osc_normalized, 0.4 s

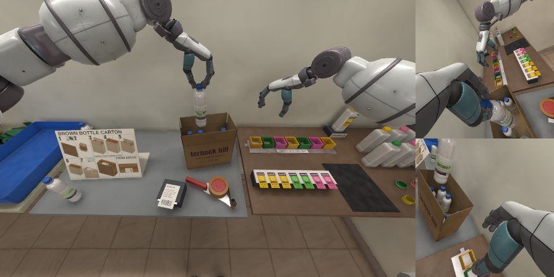R 692 -302 1163, 1 -1 -100, 77 63 0, 85, tips 21 5 153, 34 110 155, 9 111 155. L 678 33 1289, 0 0 -100, -28 96 0, 18, tips 21 -36 153, 34 -74 155, 9 -76 154. Base. Head 0 46. Camera 133 0 1532, 70 0 -72, 0 -100 0

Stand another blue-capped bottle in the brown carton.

[0.000, 0.000, 0.000, 0.000, 0.000, 0.000, -0.43, 0.000, 0.000, 0.000, 0.000, 0.000, 0.000, 0.000, 0.000, 0.000, -0.018, 0.007, -0.406, 0.000, 0.000, 0.000, 0.95, 0.000, 0.000, 0.000, 0.000, 0.000, 0.000, 0.000, 0.000, 0.000, 0.000, 0.000, 0.000, 0.000, 0.000]
